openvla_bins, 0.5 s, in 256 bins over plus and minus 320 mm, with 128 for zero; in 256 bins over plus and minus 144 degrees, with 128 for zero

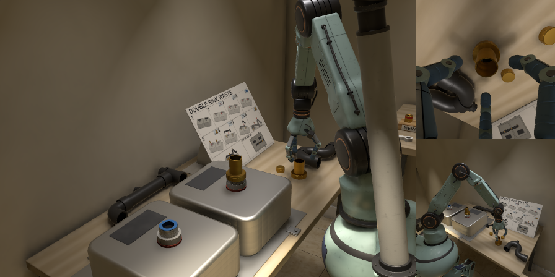R 335 60 1471, 5 92 38, -93 -10 35, 74, tips 0 -45 146, 39 22 146, -39 23 146. Base. Camera 725, -5 -92 -39

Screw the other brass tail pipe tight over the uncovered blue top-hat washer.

128 139 131 128 128 128 133 128 128 128 128 128 128 128 128 128 128 128 128
